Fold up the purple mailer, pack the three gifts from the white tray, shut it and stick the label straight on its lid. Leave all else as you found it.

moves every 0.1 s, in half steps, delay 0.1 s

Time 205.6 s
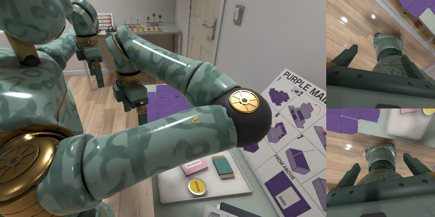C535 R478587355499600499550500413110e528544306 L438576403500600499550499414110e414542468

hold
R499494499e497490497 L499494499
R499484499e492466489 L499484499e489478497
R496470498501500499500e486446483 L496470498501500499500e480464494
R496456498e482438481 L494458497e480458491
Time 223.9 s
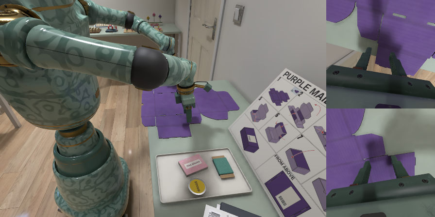C535 R521620409512599501508500400056e491538346 L511618488522598502403522492060e451543534

R449504594500500494500 L431486436500500494500e496494504
R453508587500500494500 L432492432500500494500
R466520560503500494500 L434494431500500494500
R482532528503500494500 L434496431500500494500
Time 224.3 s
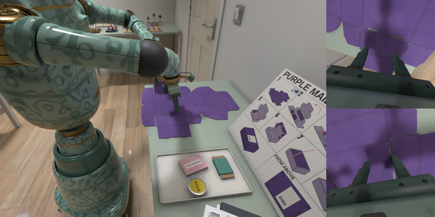C535 R512623426516599501508500400056e491540360 L497616474527596502404527492060e451543534

R496538507 L435496429500500492500
R500534500 L436496431500500492500
R499522501500500500500 L435496432500500494500
L439506436500500494500
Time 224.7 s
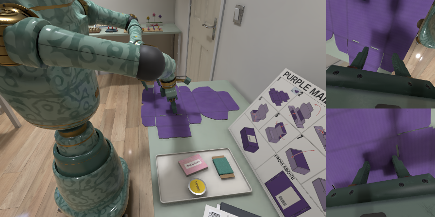C535 R511627427518598502508500400056e490543362 L482614459533594503406533492060e457548527

L454528447502500493500
R499522499 L467550463500500494500
L485550481499500496500
L499538496
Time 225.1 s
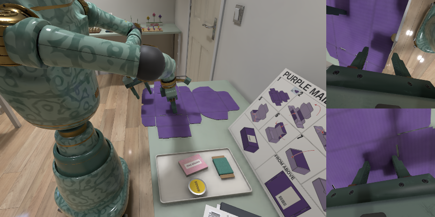C535 R511627427518598502508500400056e490543362 L474622450537593503407537492060e459556519

L504522502
hold
L501500501
hold
hold
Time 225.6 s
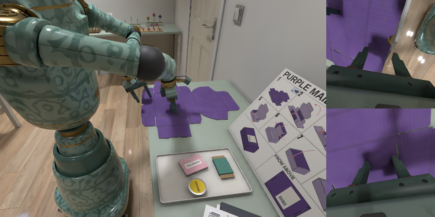C535 R511627427518598502508500400056e490543362 L475625450538593503408538492060e458560518

hold
hold
L504500502
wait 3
L504508510
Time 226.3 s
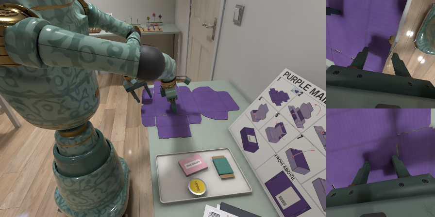C535 R511627427518598502508500400056e490543362 L475625450538593503408538492060e458559518

L510516519
L518510516
L524496508501500501480e508484503
L516476502500500506500e516476502
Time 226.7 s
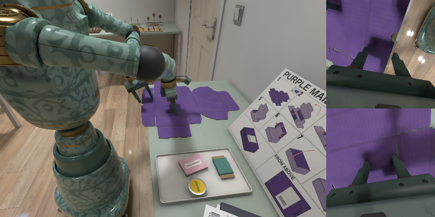C535 R511627427518598502508500400056e490543362 L477627453537593503408538492060e458558520

L503460500498500507500e514472506
R497522500 L518454502498500507500
L532458502498500510500
L548466504491500517500
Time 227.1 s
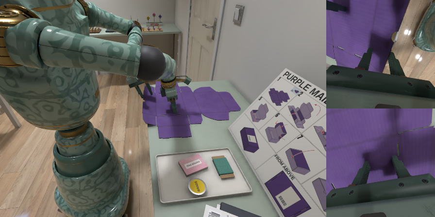C535 R512627427518598502508500400056e490543362 L479620453532595503406532493040e460553522

L561476506484500524500
L564482506478500526500
L562488504474502522500
L559496504476502509500
